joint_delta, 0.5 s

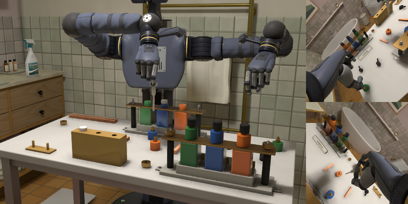R joints 110 9 -94 87 74 -79 75, 571 64 1064, 0 -1 -100, 100 10 0, 10, tips 17 29 107, 18 63 108, 6 45 62, -10 43 56, -22 42 51. L joints 105 78 -91 98 101 -66 -10, 531 390 1042, 0 0 -100, -87 50 0, 36, tips 15 -12 112, 15 -82 113, 6 -43 74, -10 -40 66, -21 -39 60. Torso joints 644. Base. Camera 1655 211 1277, -96 -13 -24, -13 99 0

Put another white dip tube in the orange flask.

R516444544600515507515490t501508496i502490495m500500500r500500500l501499501 L500500500501500500500501t499500499i500500499m500500499r500500500l500500500 B500500500
